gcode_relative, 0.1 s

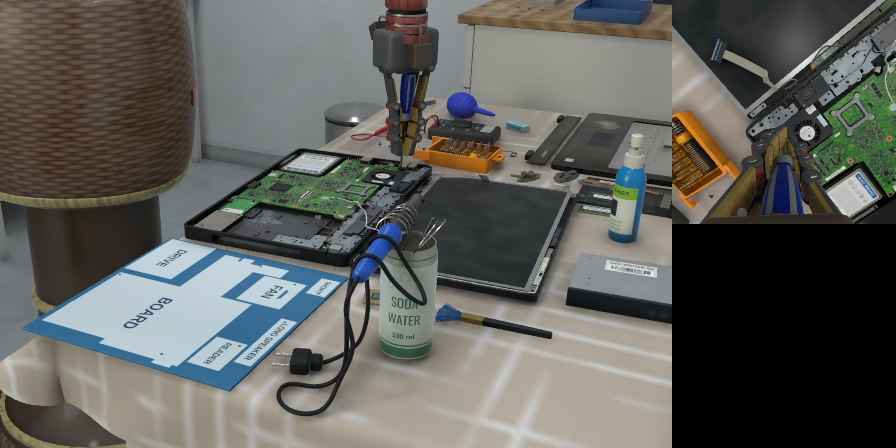R 551 -178 65, 0 0 -100, -87 -50 0, 11. Base. Camera 416 -1443 457, 2 92 -39, 100 -2 1

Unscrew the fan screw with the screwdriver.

G91 G1 X0.5 Y0.0 Z0.0 A0.0 B0.1 C12.0 S1.4
